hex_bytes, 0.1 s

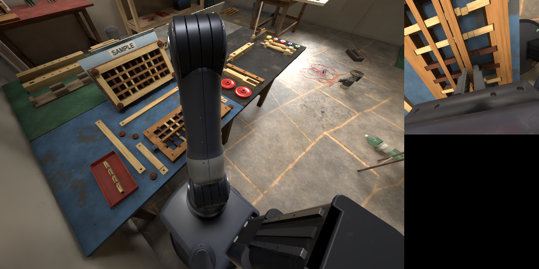R -54 590 515, -1 100 0, 74 1 -67, 11. Base. Head -46 56. Camera 664, 0 83 56, 100 0 0

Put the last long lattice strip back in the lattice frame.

80182D855800800800FF7800800800800800
